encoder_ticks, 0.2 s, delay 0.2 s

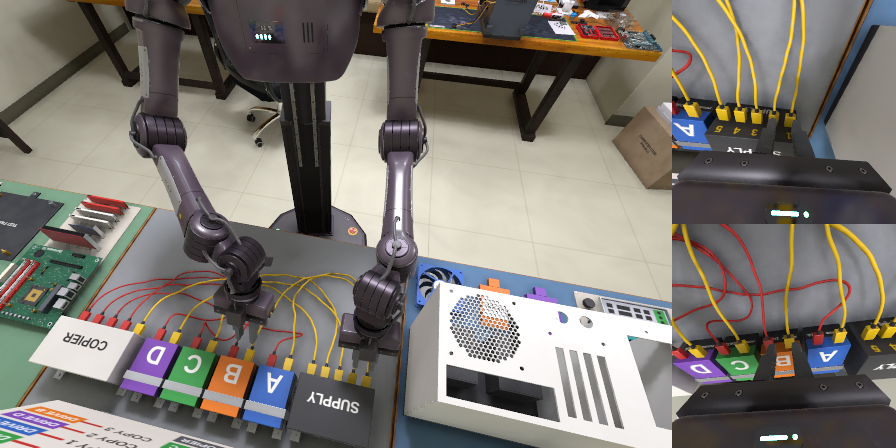R joints 30 14 -44 73 -32 -69 86, 591 -89 849, 39 -10 -92, 24 97 0, 22. L joints 27 4 -11 63 -23 -67 23, 644 163 849, 32 -5 -95, 16 99 0, 22. Torso joints 839. Base. Camera 782 101 1540, -58 0 -82, -1 100 1
2394,2210,1552,2875,1686,1263,3021,22,2357,2098,1924,2759,1789,1281,2307,22,839,0,0,2048

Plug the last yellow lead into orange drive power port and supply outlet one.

2249,2266,1595,3140,1682,1092,3117,47,2149,2158,1838,3110,1885,1203,2428,51,839,0,0,2048
